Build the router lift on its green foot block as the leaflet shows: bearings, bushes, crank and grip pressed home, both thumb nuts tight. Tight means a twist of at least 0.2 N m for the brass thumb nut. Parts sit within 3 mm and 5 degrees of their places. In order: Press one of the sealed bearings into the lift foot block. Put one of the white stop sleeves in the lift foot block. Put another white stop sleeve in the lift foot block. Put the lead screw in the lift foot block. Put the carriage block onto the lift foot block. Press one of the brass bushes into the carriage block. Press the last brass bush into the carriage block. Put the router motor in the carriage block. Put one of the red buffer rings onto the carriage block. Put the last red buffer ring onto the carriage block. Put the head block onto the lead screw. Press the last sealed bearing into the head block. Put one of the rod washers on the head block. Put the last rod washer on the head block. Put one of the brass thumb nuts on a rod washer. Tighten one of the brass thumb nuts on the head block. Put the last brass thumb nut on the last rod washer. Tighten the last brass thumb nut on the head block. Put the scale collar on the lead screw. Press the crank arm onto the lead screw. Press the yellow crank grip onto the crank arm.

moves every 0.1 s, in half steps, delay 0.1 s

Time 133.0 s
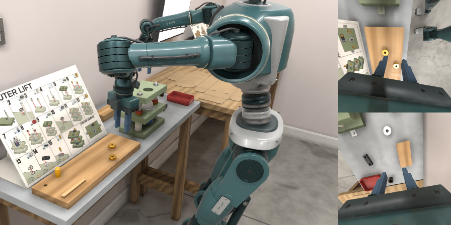C525 R480637658499600501410499544042e554565663 L470650527500600500579500439037e473563459

L476548440500476500500
L482534457500482502500
L489520473500490502500
L496510489
hold
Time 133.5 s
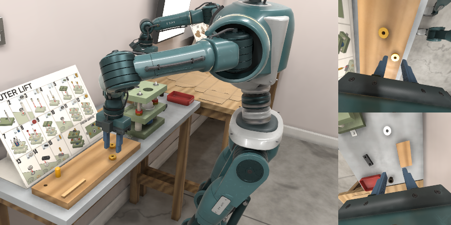C525 R480637658499600501410499544042e554565663 L465661513499600500589501455037e477568450

hold
L500498502
hold
hold
L500498502
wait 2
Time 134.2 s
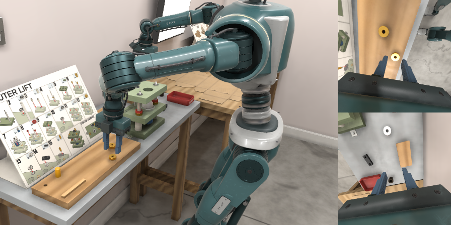C525 R480637658499600501410499544042e554565663 L465661513499600500589501455037e477568450

hold
L502514498500500498500
L502526498
L502530498
L502526498e496506511
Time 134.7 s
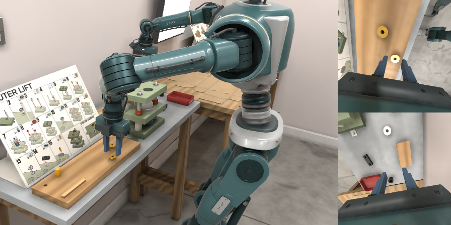C525 R480637658499600501410499544042e554565663 L465665513500600500589500455037e477569451

L502520498e496502509
L500516500e499506504
L500510500
hold
hold
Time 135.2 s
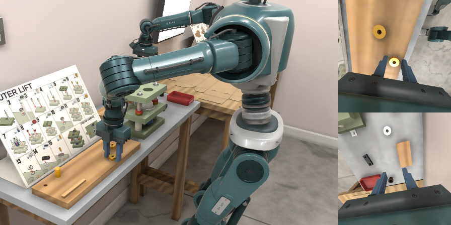C525 R480637658499600501410499544042e554565663 L465669513500600500589500455037e476571452

L500500500500500500463
hold
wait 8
L500502498
hold
hold
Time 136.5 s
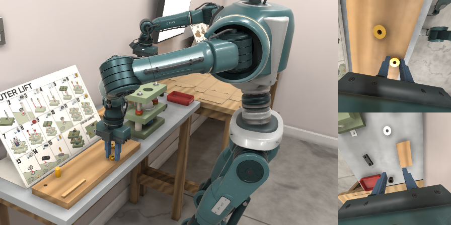C525 R480637658499600501410499544042e554565663 L465669513500600500589500455026e476571452

L502478500500498500500
L505452503500494500500
L514432519500482500500
L528428532500470498500
L534428542500464498500
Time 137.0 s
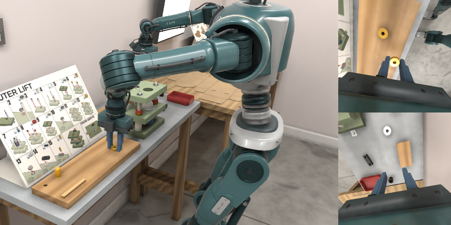C525 R480637658499600501410499544042e554565663 L468659515500600500593500464026e477567450

L534432542500462498500
L536432542500460500500
L536434542500462500500e489470524
L536436542500462500500
L532440541500462498500
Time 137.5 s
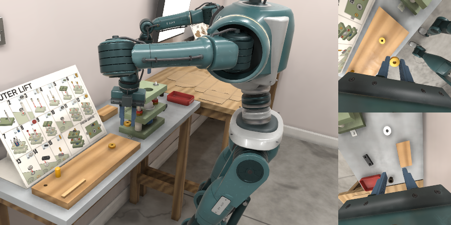C525 R480637658499600501410499544042e554565663 L477640526500600500600500498026e474561455

L530446543500460498500
L528456543500460498500
L526466542500460500500
L522474541500462500500
L518482541500462500500
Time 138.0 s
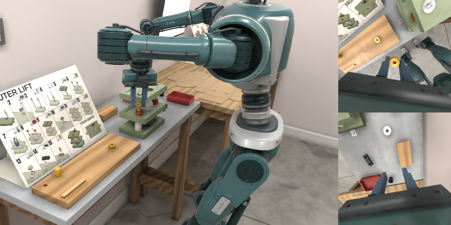C525 R480637658499600501410499544042e554565663 L484628537500600500594500534026e472556464

L516490540500462500500
L516494540502460500500e495494542
L516494540502460500500
L514494542500462500500
L514496542500462498500
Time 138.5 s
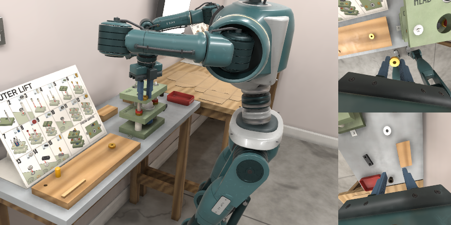C525 R480637658499600501410499544042e554565663 L489625548500600500576500565026e470554476

L514496540502462498500
L515494538502462500500
L514494540500462500500
L516494542500460500500
L516496542500460500500
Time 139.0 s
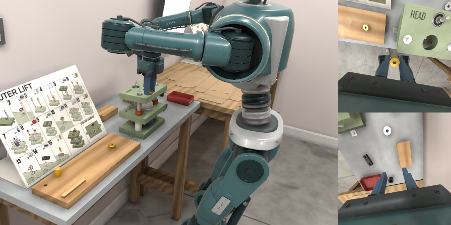C525 R480637658499600501410499544042e554565663 L493624559501600500548499588026e470555487

L513496544500462500500
L512496550500462500500
L511496555502462500500
L508496561502462500500
L506498569500462500500
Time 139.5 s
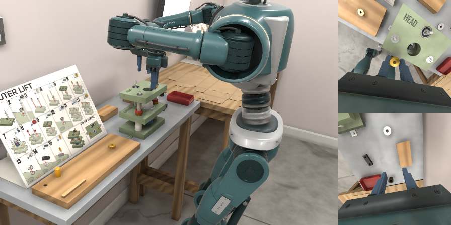C525 R480637658499600501410499544042e554565663 L496623572500600500514500599026e473556500

L505498575500462500500
L504498580502462500500
L501498582502462500500
L500500578502464500500
L500508559502474500500
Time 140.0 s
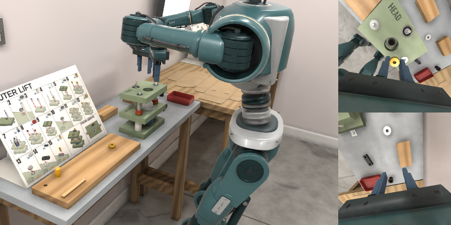C525 R480637658499600501410499544042e554565663 L497623592500600500478500598026e480557518

L500514537502484500500
L499510514
L499502504
hold
L500500500
hold
L500504500
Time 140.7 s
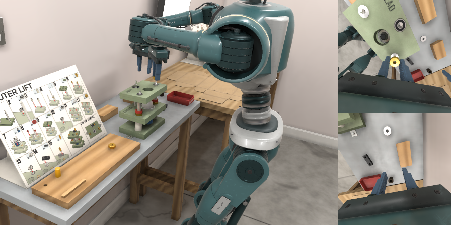C525 R480637658499600501410499544042e554565663 L497625599500600501468499595026e485559526

L502508500
L502510500
L500510500
L500510500
L500510500
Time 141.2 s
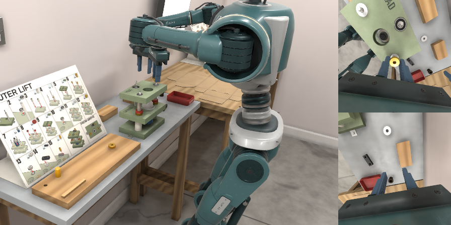C525 R480637658499600501410499544042e554565663 L497627599500600501468500595026e485560526

L500510500
L500510500
hold
hold
L500502500500542500504
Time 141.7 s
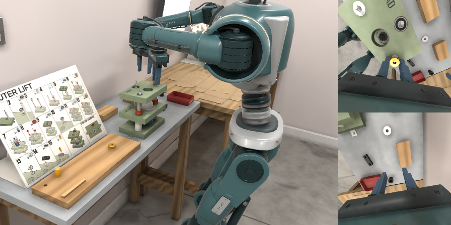C525 R480637658499600501410499544042e554565663 L497629599500600500468500595026e485562526

L500502500500584502500
L500502500500602502500
L500502500498604502500
L500502500498606502500
L500502500498606500500
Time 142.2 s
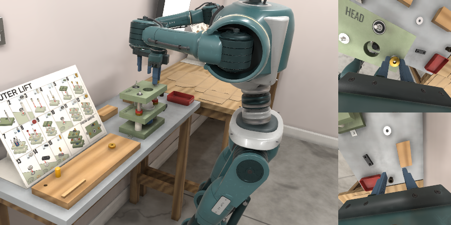C525 R480637658499600501410499544042e554565663 L497629599500600500535500594026e485562526

L500502500500606500500
L500502500500604502500
L500502500500604502500
L500502500498604502500
L500500500498604502500
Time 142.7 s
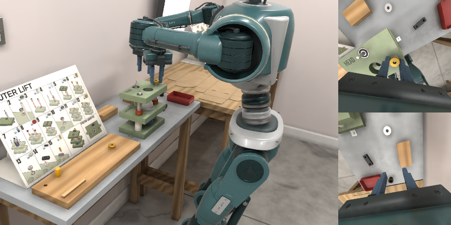C525 R480637658499600501410499544042e554565663 L497629599500600500597500524026e485562526

L500500500500604500500
L500500500500606500500
L500500500500604502500
L500500500500604502500
L500500500500596502500
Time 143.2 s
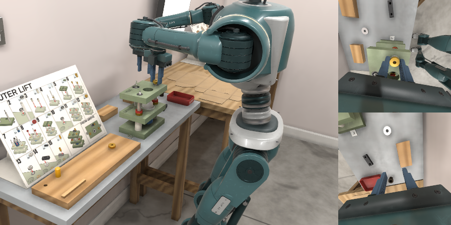C525 R480637658499600501410499544042e554565663 L497629599500600500575500434026e485562526

L500500500500560500500
L500500500500522500500
L500500500500504500500
hold
L500500500500500500514
